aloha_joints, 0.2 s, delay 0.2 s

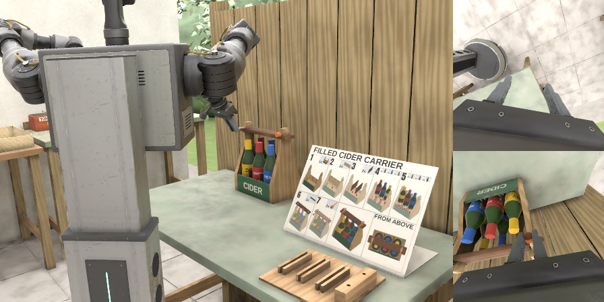R joints 108 9 -128 84 -72 -7 30, 653 -234 272, 37 -37 -85, 73 69 1, 16. L joints 123 44 -123 108 -74 19 69, 499 351 340, 0 0 -100, 99 15 0, 66. Torso joints 773. Camera -1057 -427 592, 96 13 -23, 12 -99 -5
[2.149, 0.771, -2.154, 1.891, -1.296, 0.330, 1.196, 0.60, 1.885, 0.164, -2.235, 1.473, -1.262, -0.118, 0.524, 0.15, 0.773]

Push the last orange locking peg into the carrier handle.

[2.148, 0.771, -2.154, 1.891, -1.296, 0.330, 1.195, 0.60, 1.881, 0.174, -2.244, 1.442, -1.247, -0.115, 0.487, 0.01, 0.773]
